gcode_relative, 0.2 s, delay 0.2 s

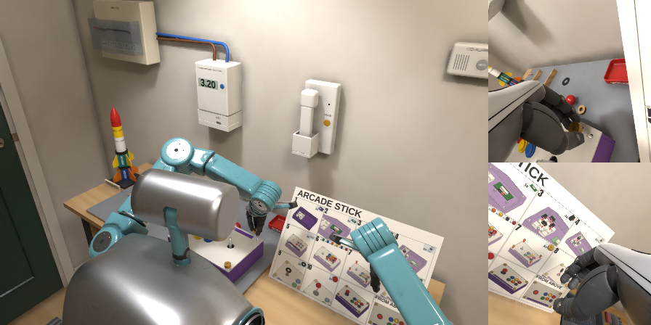R 444 -344 203, 1 0 -100, 96 -26 1, 25, tips 15 27 124, 24 67 126, 6 67 125. L 512 70 122, 0 0 -100, -52 -86 0, 13, tips 15 -33 124, 24 -61 126, 7 -61 125. Base. Camera -229 -458 842, 70 54 -46, 61 -79 -1

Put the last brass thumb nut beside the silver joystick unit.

T1 G91 G1 X0.0 Y0.0 Z0.0 A0.0 B0.0 C0.0 S24.6
T2 G91 G1 X-0.2 Y-1.2 Z-0.6 A0.0 B0.0 C0.0 S0.0
